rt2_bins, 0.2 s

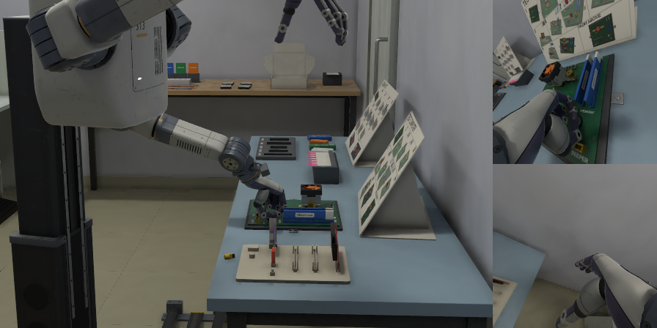R 449 15 1337, 0 0 -100, 100 0 0, 96, tips 15 -12 123, 21 106 124, 4 106 125, -13 107 122, -28 104 102. L 240 524 811, 1 1 -100, -60 -80 -1, 0, tips 17 -40 105, 21 -50 106, 6 -43 66, -10 -40 59, -22 -41 53. Base. Camera 748 -1411 1431, -28 93 -23, 96 28 0

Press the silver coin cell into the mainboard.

0 128 128 128 128 128 128 0 128 128 128 128 128 128 128 128 128 128 128 128 128 128 128 128 128 128 128 128 128 254 128 128 128 128 128 128 128 127 126 128 127 127 128 128 127 128 128 128
